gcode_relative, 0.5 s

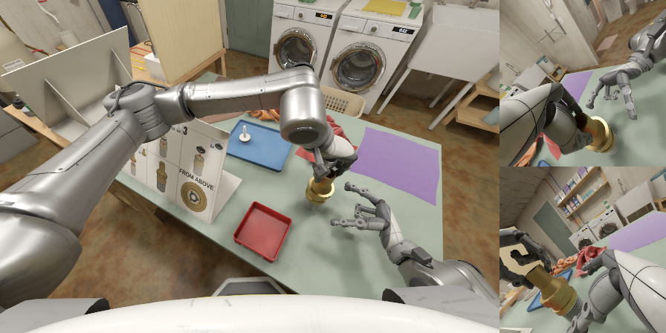R 358 -269 100, 55 78 -31, 82 -57 0, 104, tips 9 -10 133, 26 112 135, 7 113 135, -11 44 71. L 400 -212 172, 0 0 -100, -25 97 0, 16, tips 15 -28 134, 16 -73 135, 7 -48 68, -11 -46 60. Camera 128 -5 595, 59 -2 -80, -3 -100 0

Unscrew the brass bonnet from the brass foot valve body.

T2 G91 G1 X0.0 Y0.0 Z0.0 A0.0 B0.0 C0.0 S1.2
T2 M100 (thumb) -1.0 0.1 -0.5
